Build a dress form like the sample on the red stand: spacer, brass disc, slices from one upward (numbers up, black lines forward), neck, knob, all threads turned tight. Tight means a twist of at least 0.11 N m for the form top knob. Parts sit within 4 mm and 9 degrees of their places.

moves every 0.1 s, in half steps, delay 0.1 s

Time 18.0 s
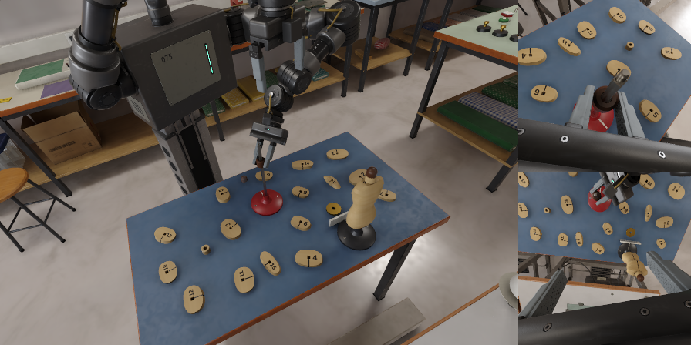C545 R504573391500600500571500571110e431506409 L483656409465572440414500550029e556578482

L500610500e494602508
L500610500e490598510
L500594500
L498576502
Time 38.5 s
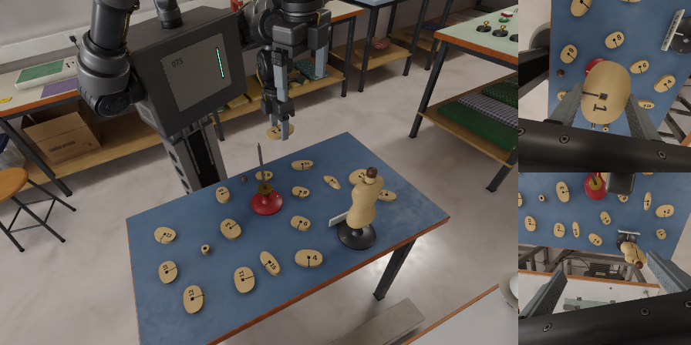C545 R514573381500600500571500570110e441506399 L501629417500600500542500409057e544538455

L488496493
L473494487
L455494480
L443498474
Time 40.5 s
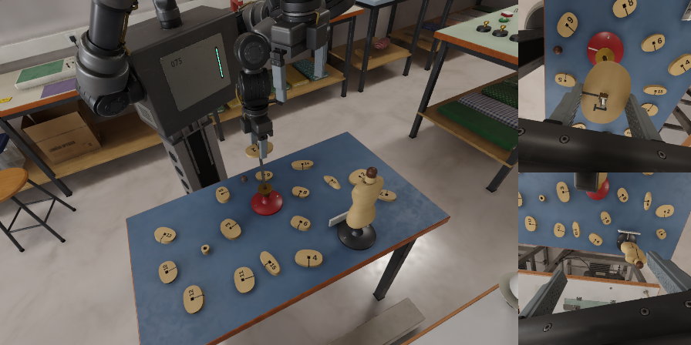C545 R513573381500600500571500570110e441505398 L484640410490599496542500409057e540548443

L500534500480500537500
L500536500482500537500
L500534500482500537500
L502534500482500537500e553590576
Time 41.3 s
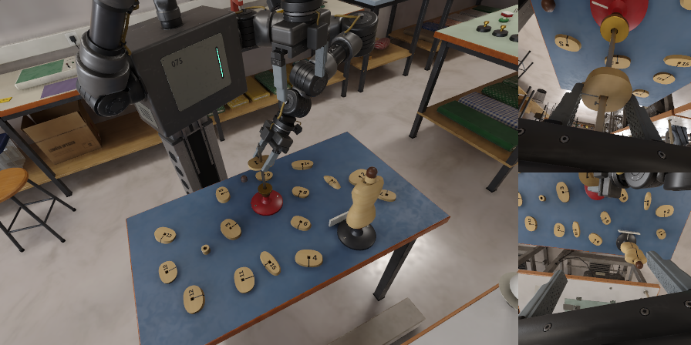C545 R514573381500600500571500570110e441505398 L483653409443578474542500409057e566584469

L504578502
L504586502
L504584502
L504574502e488544495
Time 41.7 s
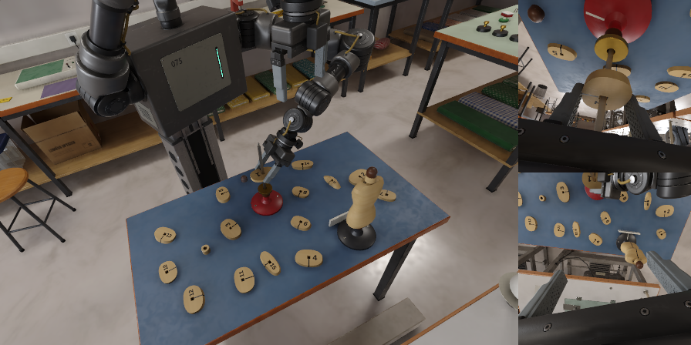C545 R513573381500600500571500570110e441505398 L483668409441576473542500409057e565597471

L504558502
L504542502
L504528502
L504518502502500498515
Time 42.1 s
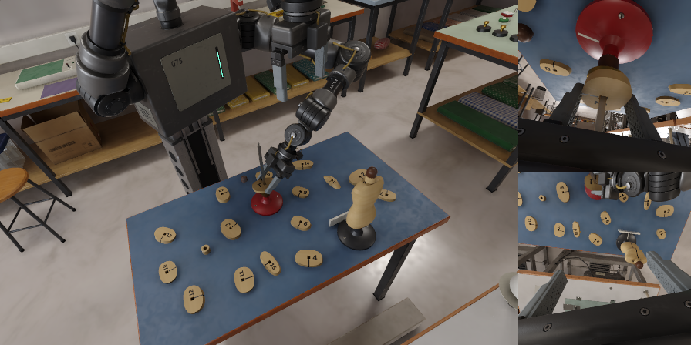C545 R513573381500600500571500570110e441505399 L483680409441576473542500409057e563605471

hold
hold
hold
L500500500
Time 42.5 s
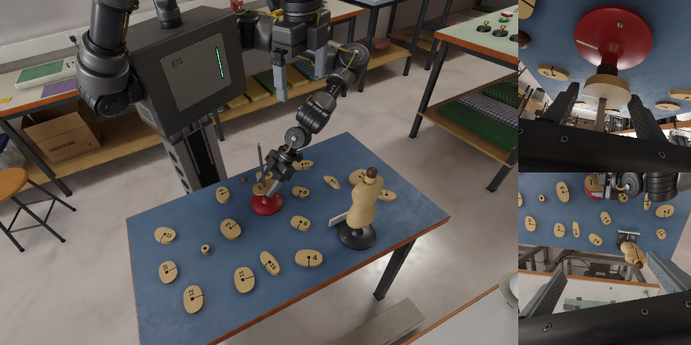C545 R514573381500600500571500570110e441505399 L483682410441576473542500409072e563606471

hold
hold
L510496504
L524494511
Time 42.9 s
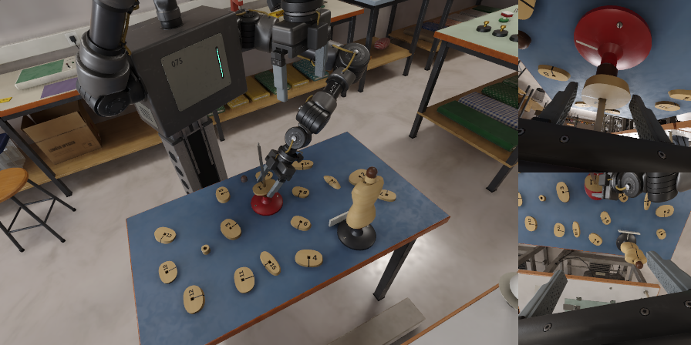C545 R514573381500600500571500570110e441505398 L483682410442577473542501409072e563606471

L547488520
L571486529
L599482534502498496500
L615484537504498490500e527448561
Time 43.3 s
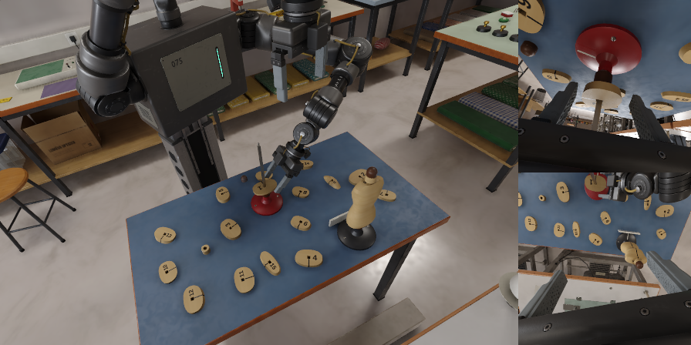C545 R514573381500600500571500570110e441505398 L492680413442577473542501409072e567603478

L621486537509496482500e522438547
L623490535513494475500
L623494533517492469500
L627496533517490467500
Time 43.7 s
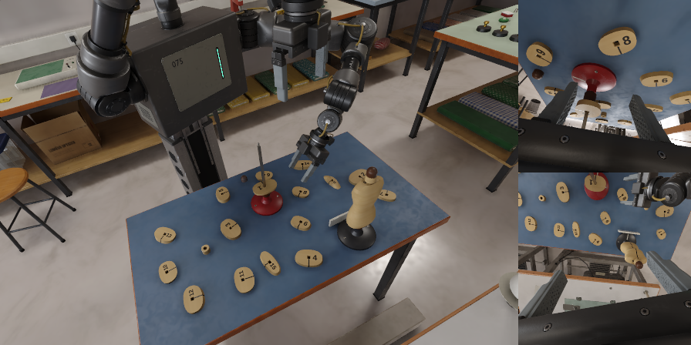C545 R514573381500600500571500570110e441506399 L516677420451584476545500411072e571592489

L625500531517490469500
L627504531519492469500e500462496
L627510529519492469500e497464486
L625516527519492469500
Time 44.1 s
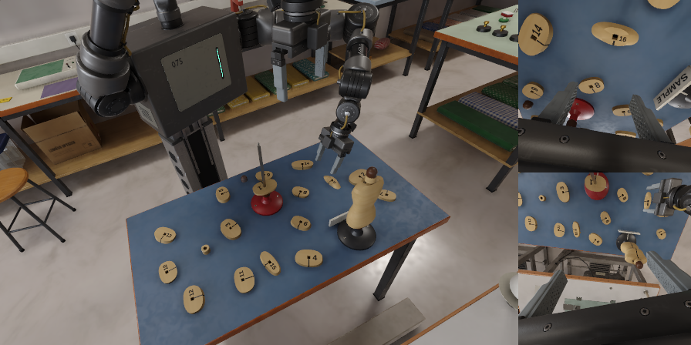C545 R514573381500600500571500570110e441506399 L542677427472595484551500414072e572583492

L621530527519492469500
L615538525519492471500
L587552520517492477500
L558554512511496484500
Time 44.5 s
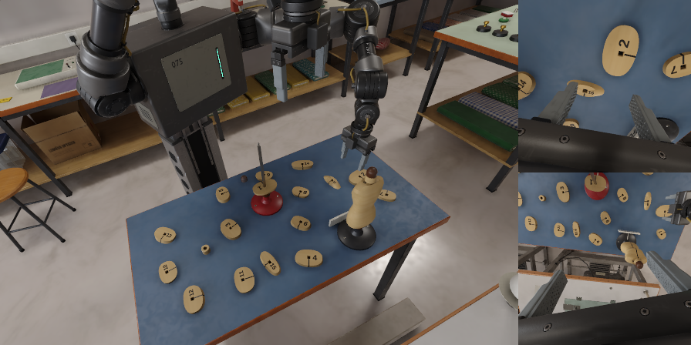C545 R514573381500600500571500570110e441506399 L564681431490599494555500416072e572581488

L530548505
L514532503502500496500
L502516500
hold
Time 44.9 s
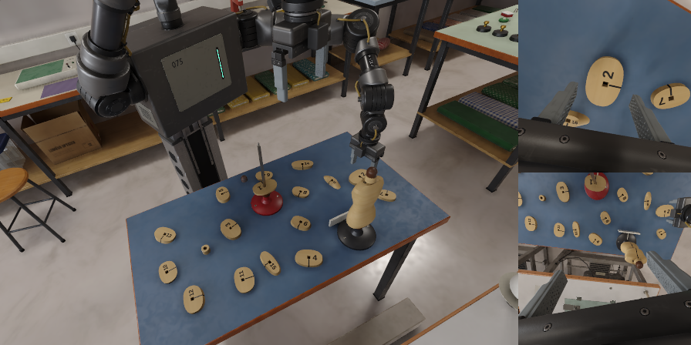C545 R514573381500600500571500570110e441506399 L575691434499600500557501418072e570586483

hold
L500500500
hold
hold
L500518500
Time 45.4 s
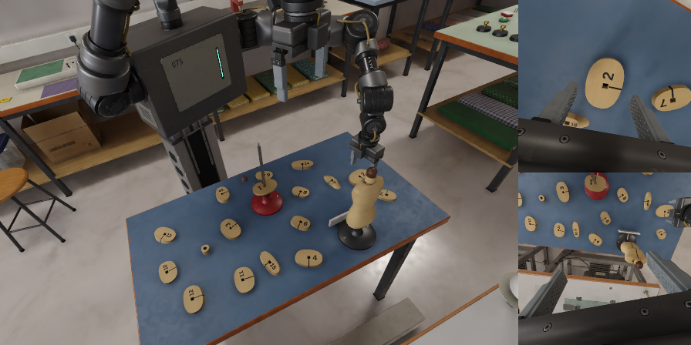C545 R514573381500600500571500570110e441506399 L575692434500600500557501418072e570587483

L500536500e494516490
L498546502
L500542500
L498534500
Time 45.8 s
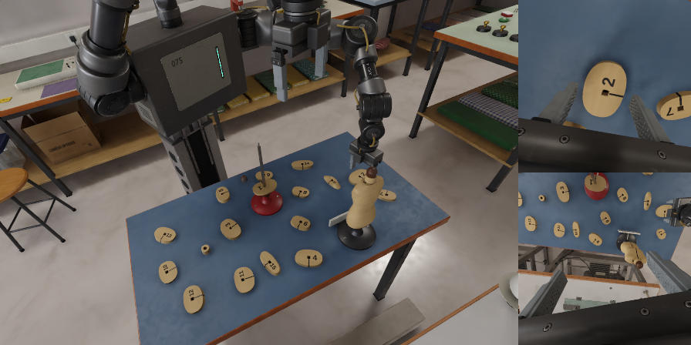C545 R514573381500600500571500570110e441505398 L575699434500600501557501418072e570590481

L500522500
L500512500
L500504500500498498500
L500500500
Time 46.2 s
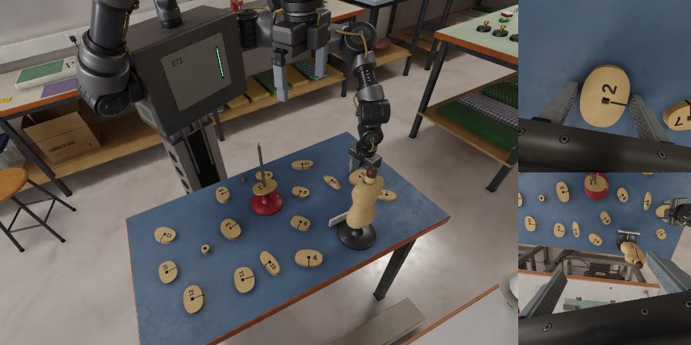C545 R514573381500600500571500570110e441505398 L575703434500600500557501418072e569594480

hold
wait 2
L500500500500500500482
hold
hold
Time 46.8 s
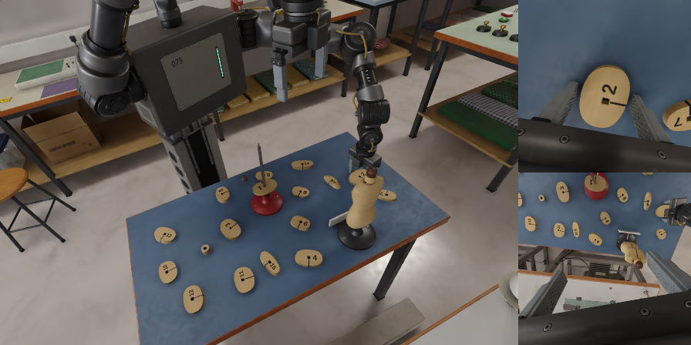C545 R514573381500600500571500570110e441505398 L575703434500600500558500418072e569594480

hold
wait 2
L498498500
L498490500
L498478500500502500500
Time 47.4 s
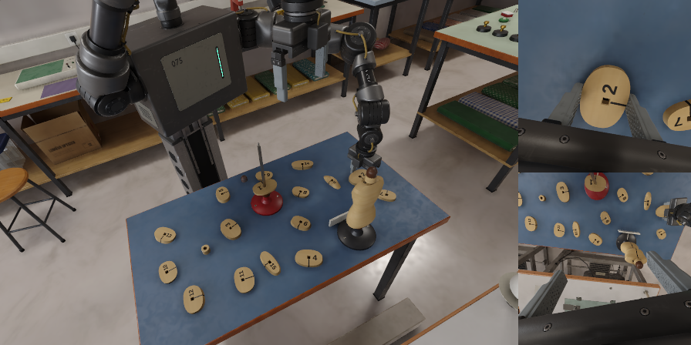C545 R514573381500600500571500570110e441505398 L575703434500600501558500418058e569594480

L494458498500512500500
L486442497500524502500
L474424493500546502500
L460416490500566500500
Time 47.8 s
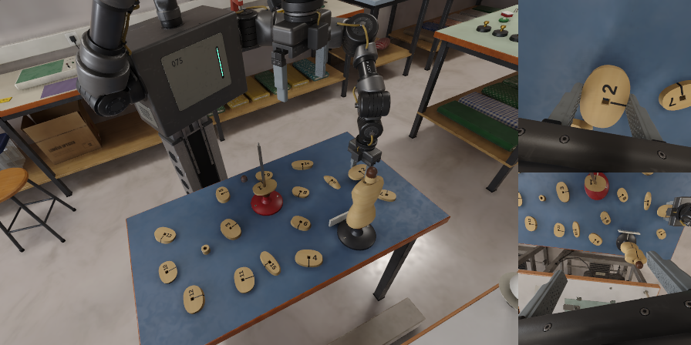C545 R514573381500600500571500570110e441505398 L573694433500600500548500412058e570588482

L451412486500578500500e496424492
L445416484500580500500e493422488
L441420481502580500500
L437424481502580500500
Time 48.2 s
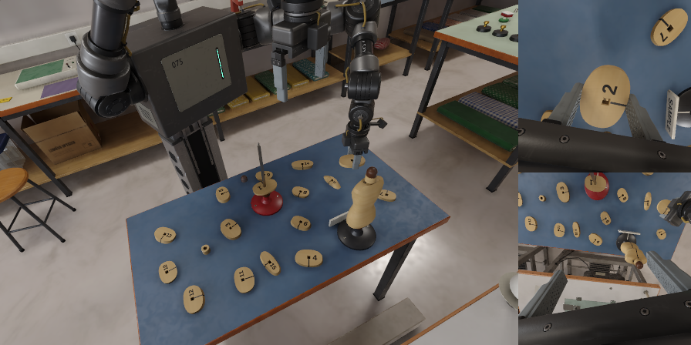C545 R514573381500600500571500570110e441506399 L563676431501600500495500400058e570573481

L433428481502580502500
L431428479500580502500
L427430479500580502500
L427432481500580500500e471438471
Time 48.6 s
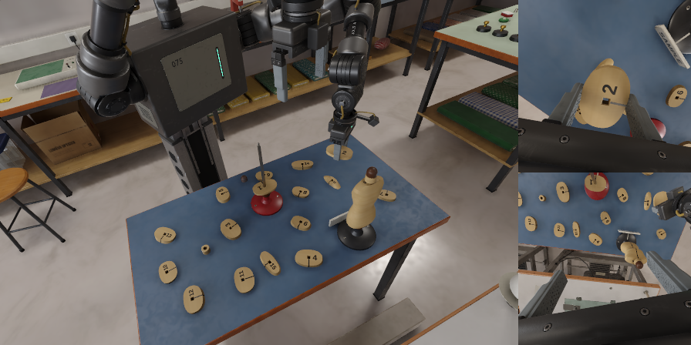C545 R514573381500600500571500570110e441506399 L549662427500600500442500418058e566561477

L425432479500582500500e465436466
L425436479500580500500e463440466
L421438477500580502500e461444466
L421440479502580502500
